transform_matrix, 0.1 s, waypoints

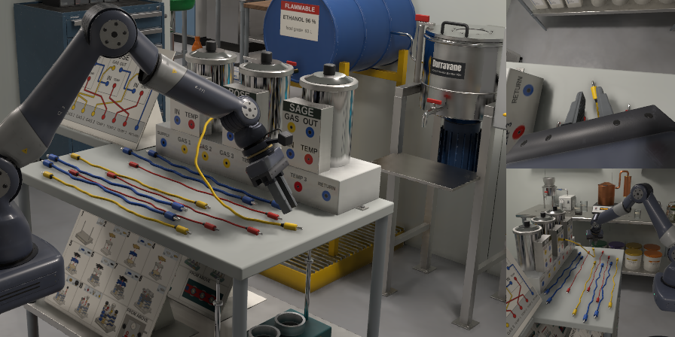R 573 -337 54, 19 -49 -85, -93 -36 0, 23. Base. Camera -721 -1406 703, 70 64 -32, 68 -73 2
matrix: 0.308 -0.932 0.191 0.573 -0.793 -0.362 -0.490 -0.337 0.526 0.000 -0.851 0.054; gripper: 0.023
base: 0.000 0.000 0.000

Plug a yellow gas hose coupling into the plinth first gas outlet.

matrix: 0.292 -0.938 0.185 0.572 -0.795 -0.345 -0.499 -0.341 0.532 -0.001 -0.847 0.047
base: 0.001 0.000 -0.001
